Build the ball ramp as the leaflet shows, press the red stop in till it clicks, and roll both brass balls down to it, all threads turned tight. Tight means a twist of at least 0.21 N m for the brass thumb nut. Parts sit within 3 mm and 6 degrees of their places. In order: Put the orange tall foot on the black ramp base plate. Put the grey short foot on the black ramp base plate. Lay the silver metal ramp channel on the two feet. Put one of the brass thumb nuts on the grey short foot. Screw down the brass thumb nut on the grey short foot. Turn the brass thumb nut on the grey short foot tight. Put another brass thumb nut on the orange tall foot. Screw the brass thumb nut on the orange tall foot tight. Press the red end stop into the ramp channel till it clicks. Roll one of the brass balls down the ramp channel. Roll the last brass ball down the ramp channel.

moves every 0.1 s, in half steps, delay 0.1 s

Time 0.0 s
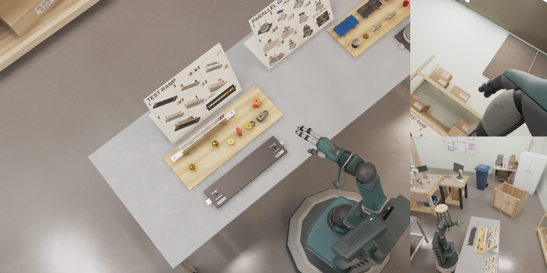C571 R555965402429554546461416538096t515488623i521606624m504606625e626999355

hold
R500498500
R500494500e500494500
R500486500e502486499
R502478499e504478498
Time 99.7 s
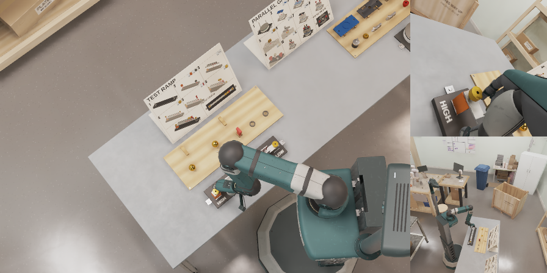C571 R480999380500600500407500536036t515516624i512591625m506543574e491929379

R504502443502484499500i503483499
R473502458501484497500i501499500
R455500480499490498500i500504500
R449498505i500506501
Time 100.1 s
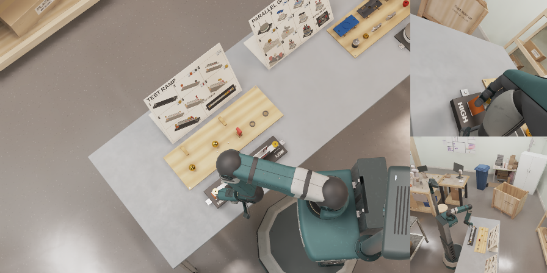C571 R480999371500600501404500527027t515516624i515572625m506543574e489930373

R458498524500504500500
R479500539500510500500
R502500546500514500500
R527500538500512500500
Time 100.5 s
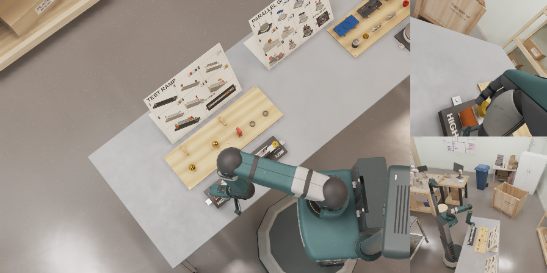C571 R473999376500600500405500531030t515516624i517578626m506543574e490928374

R550500525500510500500
R560500500i498490499
R556502473500498500500i499482499
R537502451500490500500i503478500
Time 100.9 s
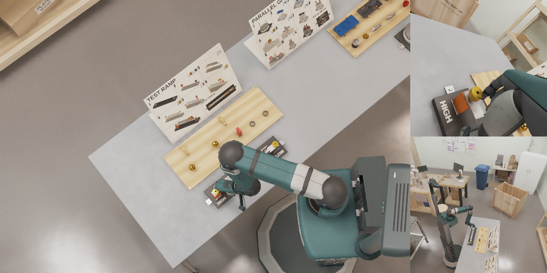C571 R480999380500600500407500536035t515516624i512589625m506543574e491929379

R504500443502484499500
R471500458500484500500i501500500
R453500480500490500500i500504500
R452500505i500505501
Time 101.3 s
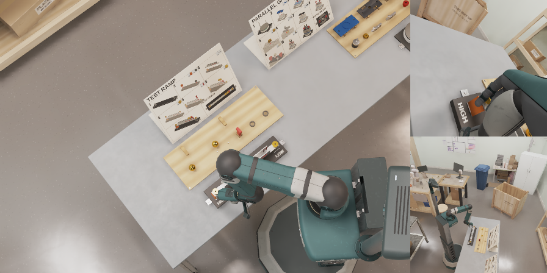C571 R480999371500600500404500527027t515516624i515573625m506543574e489930373

R458500524499504498500
R479500539499510498500
R502500546500514500500
R527500538501512502500
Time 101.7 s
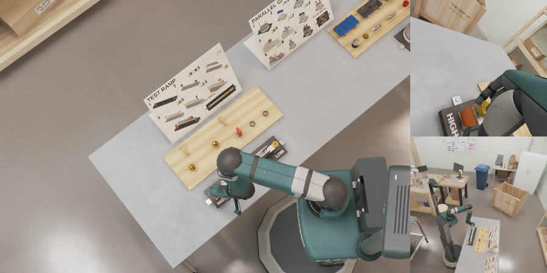C571 R473999376500600500405500531030t515516624i516579626m506543574e490928374

R550500525500510500500i498496499
R559500498i498489499
R556500473499498498500i500483499
R535500452500490500500i504479500
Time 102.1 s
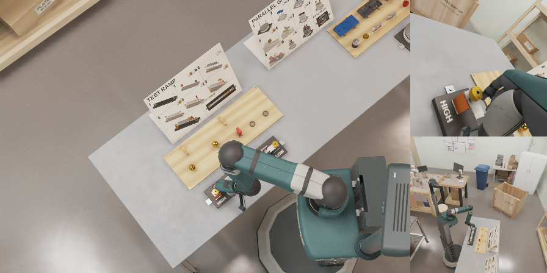C571 R480999380500600500407500536036t515516624i512591625m506543574e491929379

R504502443502484499500i503484499
R473502458500484500500i501499500
R455500480500490500500i500504501
R449498505i500506501
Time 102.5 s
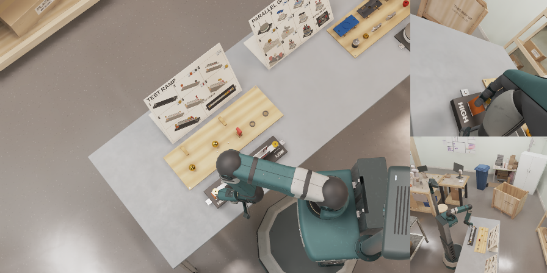C571 R480999371500600500404500527027t515516624i516572625m506543574e489930373

R454500524500504500500
R464500541500510500500
R475500550500512500500
R487500533
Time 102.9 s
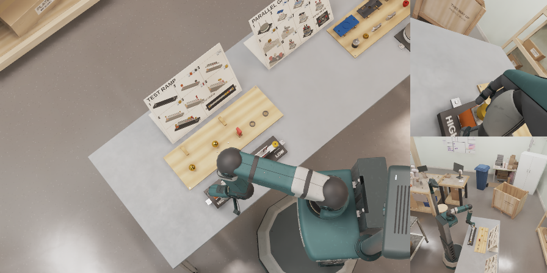C571 R471999376500600500405500531029t515516624i516577625m506543574e490929374

R495500513
hold
hold
R504496494500498500500
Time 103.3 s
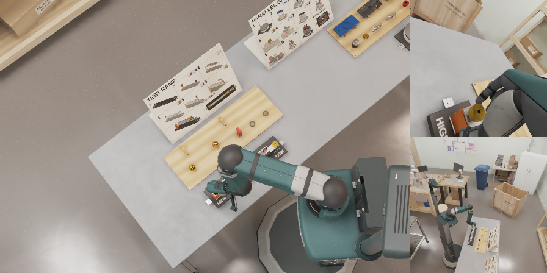C571 R470999379500600500405500532029t515516624i516577625m506543574e490928376

R508494489
R515496495500500500500
R524498504500504500500
R539500512500508500500
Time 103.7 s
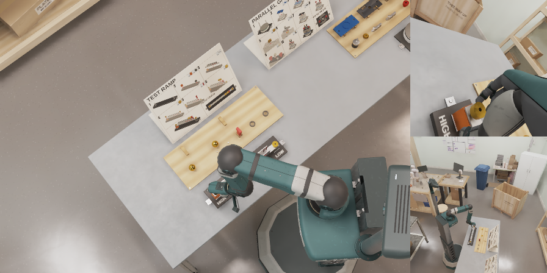C571 R472999378500600500405500532030t515516624i516579625m506543574e490928376

R551500513499508498500i499496500
R558502496499504498500i499490500
R554502474499498498500i500483500
R535502452500490500500i504481500
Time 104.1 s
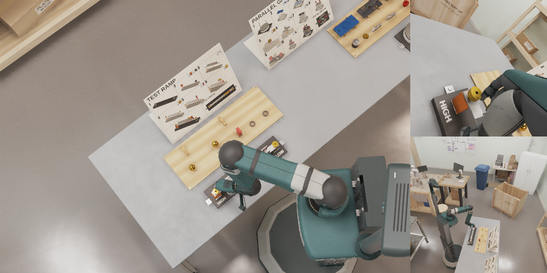C571 R481999380500600500407500536034t515516624i512586625m506543574e491929379

R503500445500484500500i502491499
R474502459500486500500i501501500
R455500480500490500500i500504500
R450500502500496500500
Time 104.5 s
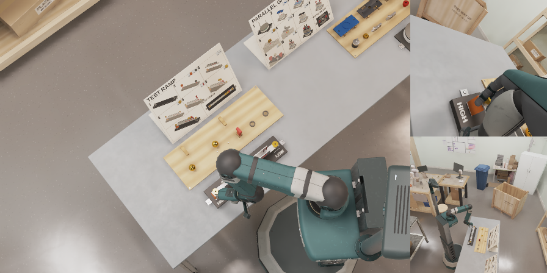C571 R480999371500600500404500528028t515516624i516574625m506543574e489930373

R457500521499504498500
R476500538500510500500
R499498549500512500500i500501500
R526500541500512500500
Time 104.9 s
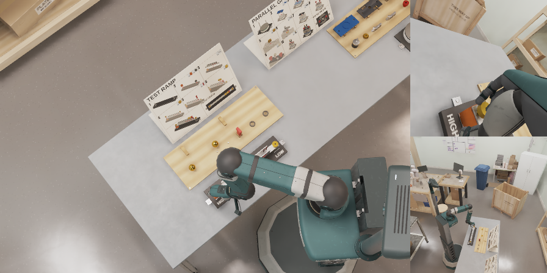C571 R473999376500600500405500531029t515516624i516577625m506543574e490928374

R548500526500512500500i498497500
R561500502500506500500i498490500
R558502477499498498500i499483500
R537502453499490498500i503478500
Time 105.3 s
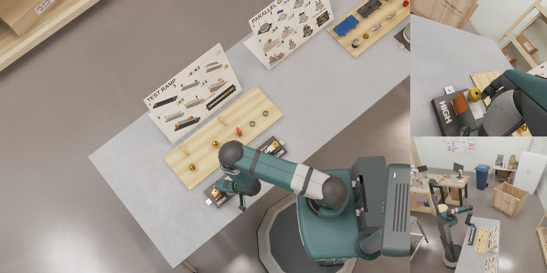C571 R481999380499600500407500536035t515516624i512589625m506543574e491929379

R506502444500484500500
R473502458500486500500i501500500
R454500478499490498500i500504501
R451498504i500505501
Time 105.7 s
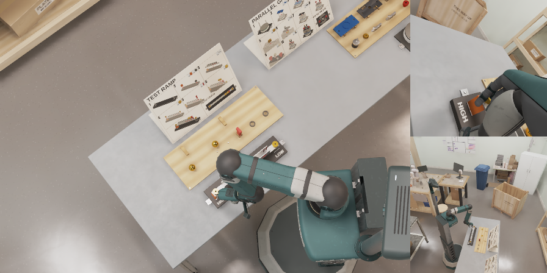C571 R480999371500600500404500528027t515516624i515573625m506543574e489930373

R458498523500502500500
R476500538501510502500
R498500547500514500500
R526500541500512500500
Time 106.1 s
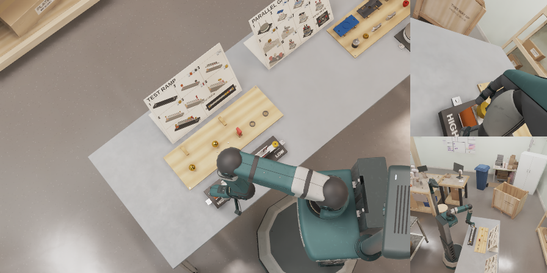C571 R473999376500600500405500531030t515516624i516578626m506543574e490928374

R548500526500510500500
R560502500i498490499
R558502477499498498500i499483499
R537502453499490498500i503479500
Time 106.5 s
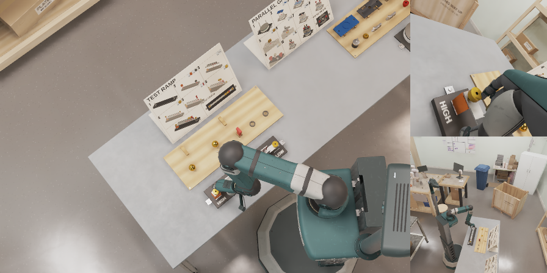C571 R481999380500600500407500536035t515516624i512588625m506543574e491929379

R504500445500486500500i503488499
R474500459500486500500i501500500
R457500479500488500500i500504501
R450500502500496500500
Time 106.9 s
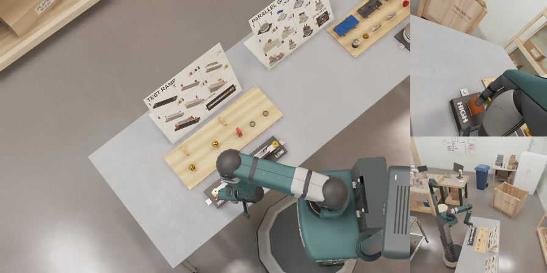C571 R480999371500600500404500528027t515516624i516573625m506543574e489930373

R455500522500504500500
R464500541500508500500i500501500
R473500551500510500500
R484498536500508500500
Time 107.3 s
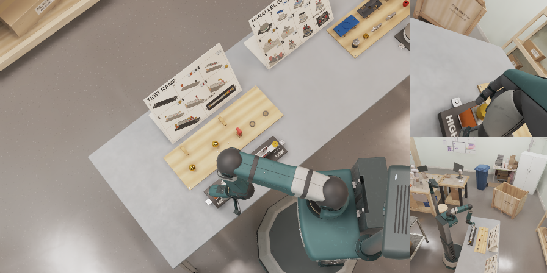C571 R471999376500600500405500530029t515516624i515577626m506543574e489928374

hold
hold
hold
R490502483498498501500t500505500i500495500
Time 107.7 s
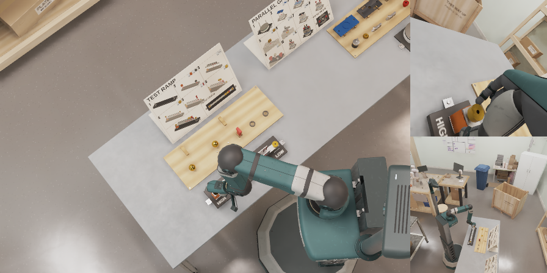C571 R470999379500600500405500532029t515516624i515577625m506543574e490928376

R483502470498494501500
R505500482t500505500
R530498508504498498500t500504499i500496499
R531500536507500497500t500501500i500499500
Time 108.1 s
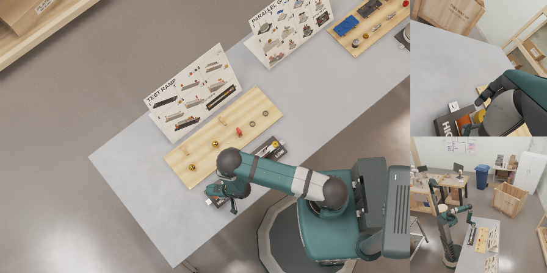C571 R470999376500600500405500530022t515521624i515573625m506543574e490928373

R512500552510500497500t500502500i500495500
R490502545t500506499i500486498m500500497
R467500525502500499500t501510498i501484497
R460500490496500500500t499498500i499502500m500500501
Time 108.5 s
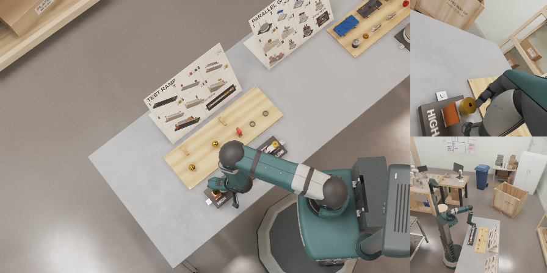C571 R470999384501600505405500530015t516525624i516567625m506543572e491928379

R467500465492500502500t499495501
R488500452493500503500t504496501
R512500456493500503500
R534500479498500501500t505504500i500501500
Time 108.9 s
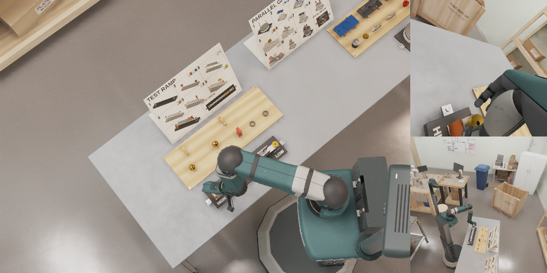C571 R466999377500600500404500529023t514519624i515571625m506543574e490928375

R544500508504500498500t501502500
R533500535508500498500
R511500550508500498500
R489502545505502497500t499500500i499493499
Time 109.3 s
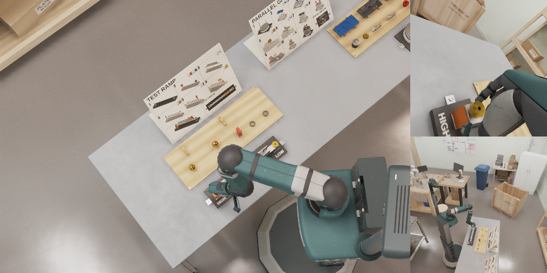C571 R472999380500600504404499529024t516521624i516578626m506543574e490928376

R468500526i499493499
R459500493496500500500i500498500
R466500465492500502500
R491500453493500503500i500501500
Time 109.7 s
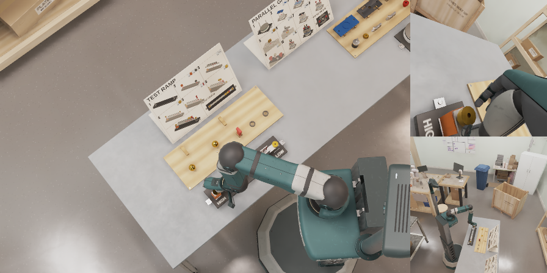C571 R466999382502600503405501530024t513518625i515571625m506543574e491928378

R514498456493500503500t504506500
R534500479498500501500
R541500507504500498500t501502500
R533500535508500498500
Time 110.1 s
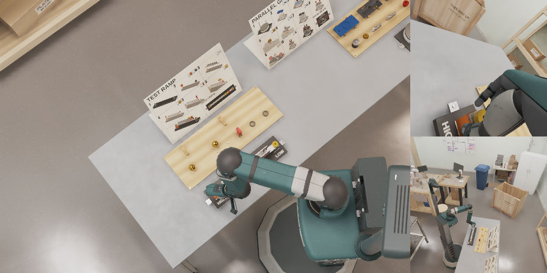C571 R470999376500600500404500530021t515522625i515572625m506543574e490928374

R513500549510500497500
R489502547i499494500
R467500529i500493500
R459498493496500500500i500497500
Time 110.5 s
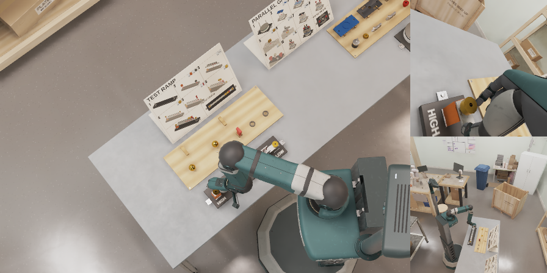C571 R470999384501600505404500529021t515522624i515573626m506543574e491928379

R467498463492500502500t500499500i500499500
R490500452491500504500i500501500
R511500457495498504500t507506500
R520502490514480498500
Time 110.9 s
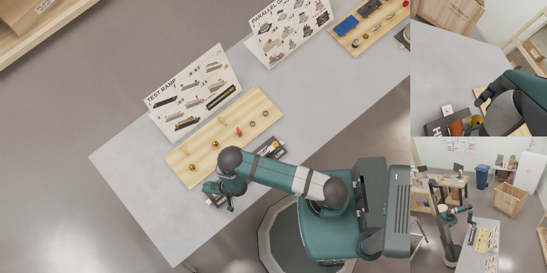C571 R466999377500600501404500529023t514519625i515572626m506543574e490928375

R518502523534458493500t501502500
R511504523546444494500t499500500
R506504504550438498500
R503504492551440504500
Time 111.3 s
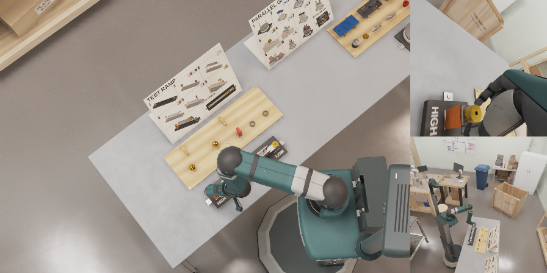C571 R469999381499597525400499498021t515522625i516572626m506543574e490929374

R505504491548448508500
R505502496530468508500
hold
hold
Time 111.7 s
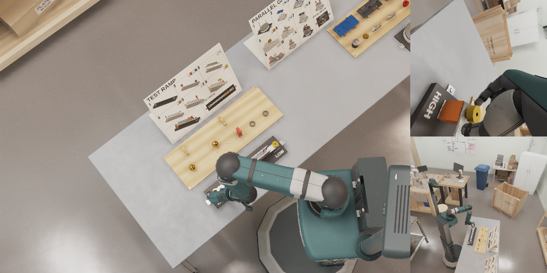C571 R469999380484586548405500468021t515522625i516572626m506543574e488935371

R500500500500500500500
hold
R500500500t500506500i499494500
hold
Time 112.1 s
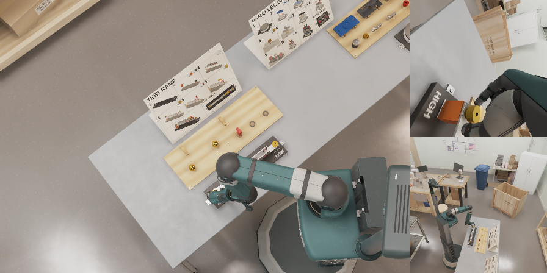C571 R469999380484586548405500468021t515522625i515572626m506543574e488935371

Ri500494500
Rt500505500i500493500
Rt500502500i501493500
R500498500t501506498i501493498
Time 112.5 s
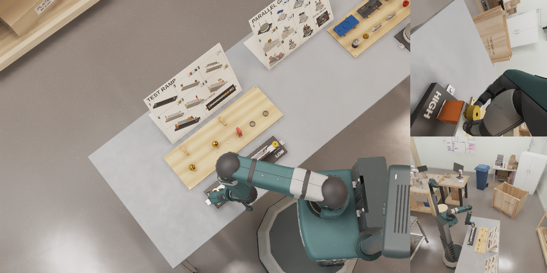C571 R469999380484586548405500468012t515528625i515566626m506543574e488935371

Rt502518494i503481493m500500498
Rt503530488i505471487m500500497
Rt503533486i506468485m500500497
Rt503533486i506468485m500500497
Rm500500497
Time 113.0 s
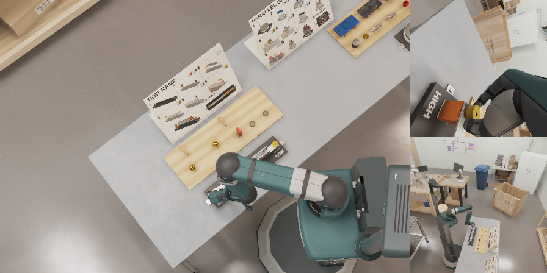C571 R469999380484586548405500468009t516530624i515564625m506543571e488935371

Rm500500497
R502500499m500500497
hold
R500500500497502499500m500500497
R499498503482518495500
R497496504465534492500m500500497
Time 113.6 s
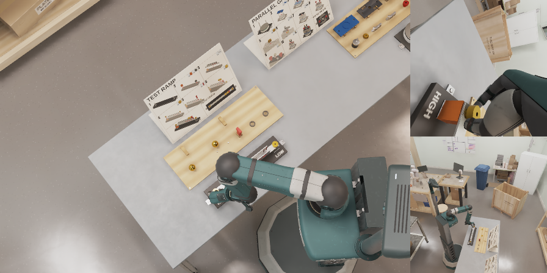C571 R469999380484586548405500469009t515530624i515564625m506543567e488935371

R496496506457546494500
R498496510456552497500
R499496512455558499500t508532487m500501499
R501498511457560503500
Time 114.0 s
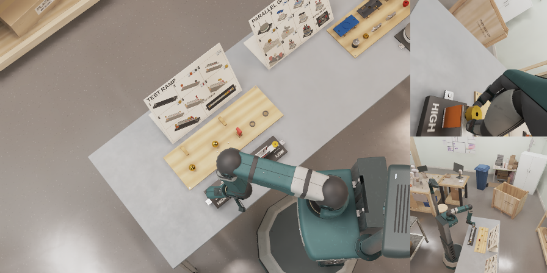C571 R469999380499597525400499499009t511530624i516563625m506543564e489930374

R503498512460560508500t511532486m500501499
R505498511460560515500
R509500509462560518500t513533486
R511500510466556521500
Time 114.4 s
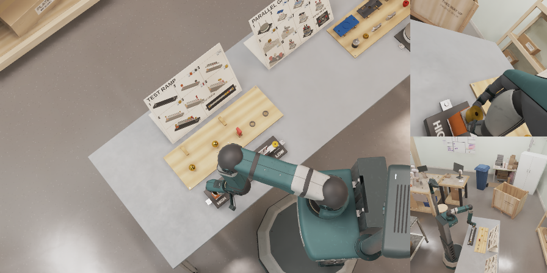C571 R469999380497600495409499541009t508530623i516563625m506545563e491929377

R511502510468552522500t516532487
R512502507471546523500
R510502506484528517500t517532487
hold
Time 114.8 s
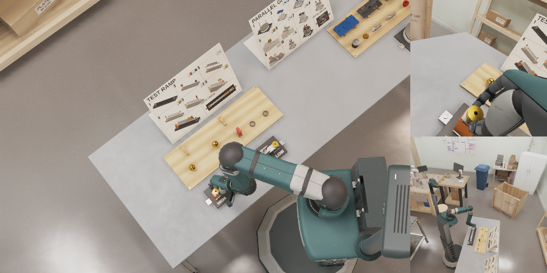C571 R469999381476594476430500571008t507531623i517564626m506545563e491933380

Rt518532486
R506502504500502500500
hold
Rt514525492i503475490
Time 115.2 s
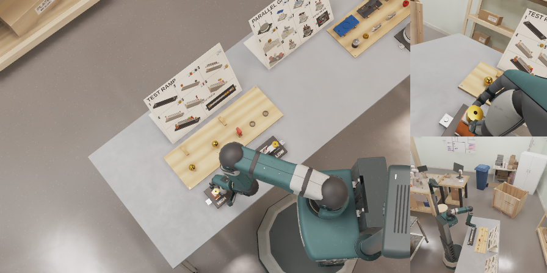C571 R469999381472593475433500574009t508531623i517564626m506545563e491934380

Rt505509498i500491497
R504500503t499499500i499501500
Rt498496500i496503500
Rt499494500i499504500
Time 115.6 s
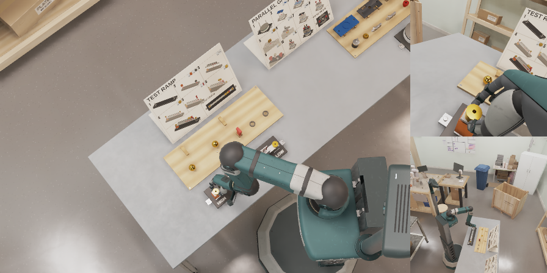C571 R469999381472593475433500575010t509530623i519566626m506545563e491934380

Rt504490500i498507499m500499505
Rt506493501i498507499m500498507
Ri498503499m500498508
Rt504500501i499499500m500500506
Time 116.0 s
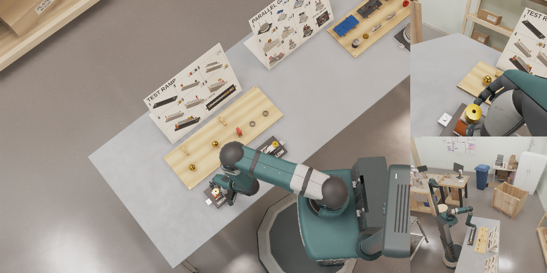C571 R470999381472593475434500575021t511522624i516573625m506543567e492935381

Rm500501504
R500500500503496496500m500501503
R495498498519472484500
R492498497535444472500
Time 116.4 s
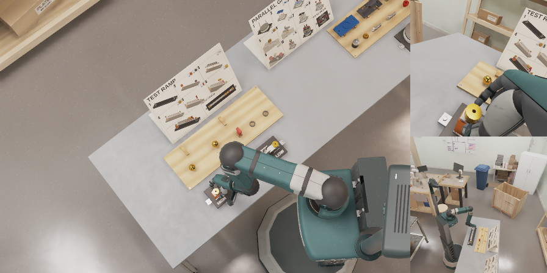C571 R470999381473593476433500574021t514522624i515572625m506543573e492934381

R490496494549426468500
R493498490555416471500
R497500488559412480500
R498500487564414489500
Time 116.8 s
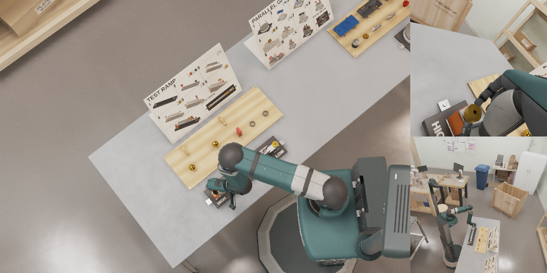C571 R469999381499600501406499533021t515522625i515572625m506543574e491929377

R503502488564420500500
R506504488563430506500
R505504491540458505500
R501502497515484504500
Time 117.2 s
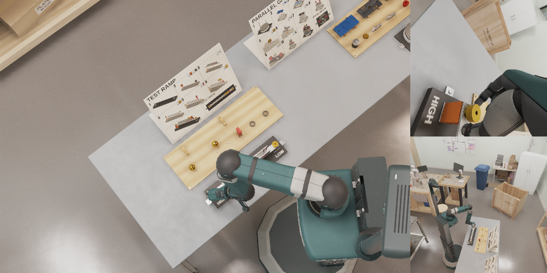C571 R469999380488589543403499475021t515522625i515572625m506543574e489933372

hold
R500500500
Rt501505500i500495500
hold
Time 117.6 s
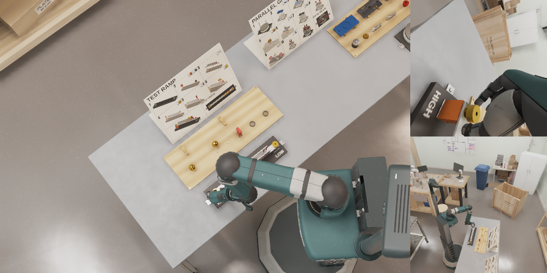C571 R469999380484586548405500468021t515522625i515572626m506543574e488935372

R501500497t500505500i499495500
Rt500505500i500495500
Rt500505500i500494500
Rt500501500i500498500
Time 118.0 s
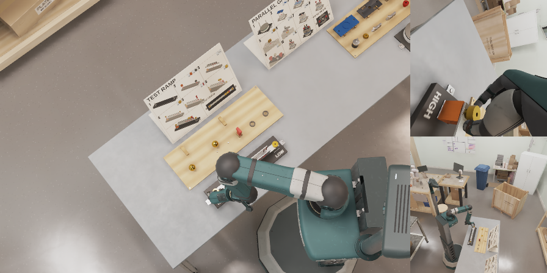C571 R469999380483586548405500468013t515528625i515567626m506543574e488935371

Rt501512496i502487496m500500499
Rt502524491i504475490m500500497
R501500502497502499500t504533486i506468485
R499498503482518495500m500500497
R496496506465536492500i506468486m500500497
R497496508454550493500m500500497
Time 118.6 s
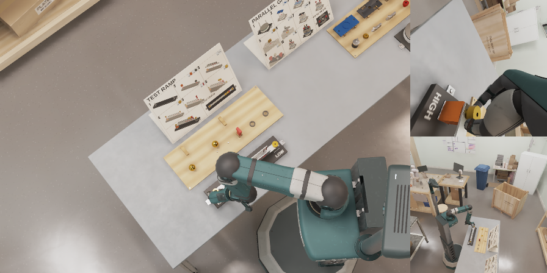C571 R469999380487588545404500473009t514529624i515564625m506544571e488934372

R498496510454558496500t507533486i506469486m500500497
R501498511453560500500
R502498513456562506500t512533486m500500497
R504498513459562511500
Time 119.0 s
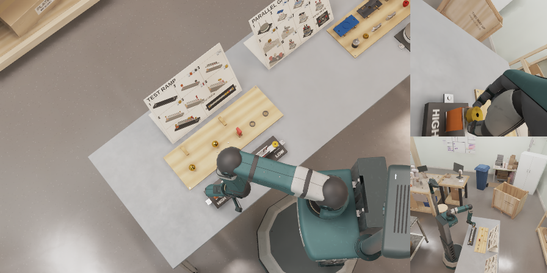C571 R469999380501599515401499511009t507529624i516563625m507544568e490929374

R507498514462560514500t518533486m500500497
R509500514465556515500
R511500513472548516500t522533486i504471486m500501498
R510500511483530510500
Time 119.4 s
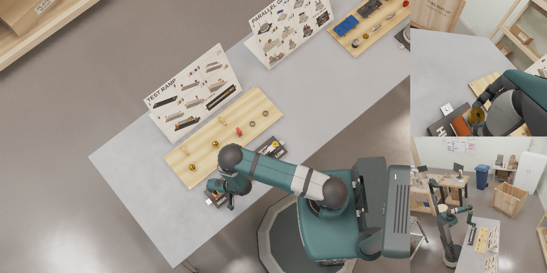C571 R468999379492599488414500551008t503530623i517563625m507544564e491930377

hold
R508500512
hold
R501500502500500500500
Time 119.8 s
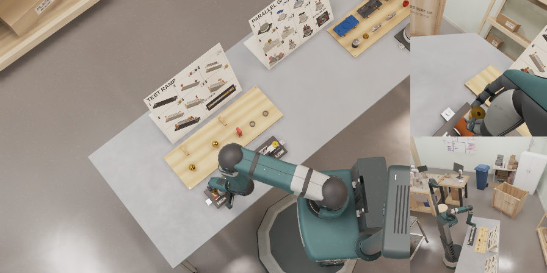C571 R468999379486597481421500561008t511531623i519563625m507545563e491931378

Rt515532486i503470486
Rt511529487
Rt495514494i504475488
hold
